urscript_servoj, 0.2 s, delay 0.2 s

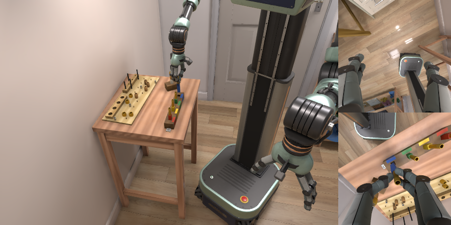R joints -52 40 122 25 -61 18, 174 -352 140, 7 1 -100, 99 9 8, 1, tips 0 -10 145, 12 8 147, -12 8 147. L joints 22 15 86 15 -108 89, 524 334 269, 0 0 -100, 0 -100 0, 126, tips 0 75 145, 12 -74 147, -12 -74 147. Torso joints 938. Base. Camera 972 410 850, -52 -56 -65, -69 72 -6
servoj([-0.9067, 0.7035, 2.1219, 0.4346, -1.0574, 0.3072]) # right
rq_move(253) # right
set_thumb([0.000, -0.010, 0.145]) # right
set_index([0.012, 0.008, 0.147]) # right
set_middle([-0.012, 0.008, 0.147]) # right
servoj([0.3868, 0.2645, 1.5036, 0.2591, -1.8935, 1.5524]) # left
rq_move(0) # left
set_thumb([0.000, 0.075, 0.145]) # left
set_index([0.012, -0.074, 0.147]) # left
set_middle([-0.012, -0.074, 0.147]) # left
set_torso([0.938])
set_base([0.000, 0.000, 0.0000])

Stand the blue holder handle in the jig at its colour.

servoj([-0.8918, 0.6005, 2.0737, 0.3465, -1.0251, 0.3744]) # right
rq_move(255) # right
set_thumb([0.000, -0.009, 0.145]) # right
set_index([0.012, 0.006, 0.146]) # right
set_middle([-0.012, 0.007, 0.146]) # right
servoj([0.3862, 0.2653, 1.5043, 0.2600, -1.8935, 1.5526]) # left
set_base([0.000, 0.000, -0.0003])
